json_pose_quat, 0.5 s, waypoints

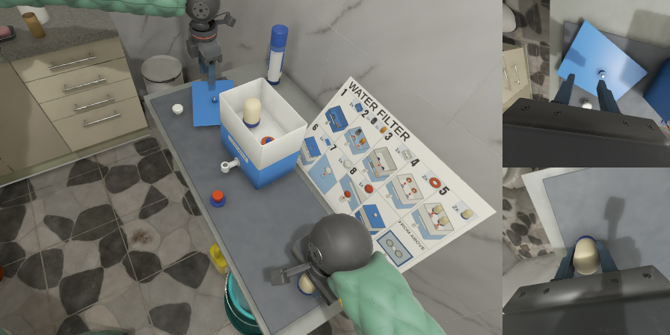R 629 -212 38, 1 0 -100, 20 98 0, 39. L 836 357 87, 0 0 -100, -26 -97 0, 42. Camera 410 -225 664, 42 38 -82, 72 -69 5
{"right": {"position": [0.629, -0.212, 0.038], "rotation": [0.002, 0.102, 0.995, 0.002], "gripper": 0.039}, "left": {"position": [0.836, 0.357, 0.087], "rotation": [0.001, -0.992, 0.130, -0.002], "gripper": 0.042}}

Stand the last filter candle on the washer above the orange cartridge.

{"right": {"position": [0.637, -0.198, 0.152], "rotation": [0.002, 0.013, 1.000, 0.002], "gripper": 0.029}, "left": {"rotation": [0.000, -0.991, 0.130, -0.001]}}
